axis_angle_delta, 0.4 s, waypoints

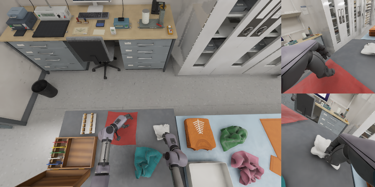R 249 -193 825, 14 17 -98, 99 -1 14, 0, tips 15 42 123, 21 55 125, 5 53 125, -12 43 56, -28 40 51. L 374 82 890, 8 -47 -88, -86 42 -30, 43, tips 15 -18 124, 23 -76 125, 5 -76 125, -11 -40 66, -27 -37 59. Base. Camera 220 -2 1777, 41 -1 -91, -3 -100 0

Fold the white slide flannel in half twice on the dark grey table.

right position: 0.0 0.1 0.0; gripper: 2.4; thumb: 0.0 -1.8 0.1; index: 0.1 1.4 0.0; middle: 0.0 1.7 0.0; ring: 0.0 -0.3 0.7; little: 0.1 -0.2 0.7
left position: 0.0 0.0 0.0; rotation: -0.90 0.44 0.03 0.1; gripper: 4.3; thumb: 0.0 0.0 0.0; index: 0.0 0.0 0.0; middle: 0.0 0.0 0.0; ring: 0.0 0.0 0.0; little: 0.0 0.0 0.0
base: 0.0 0.0 0.0
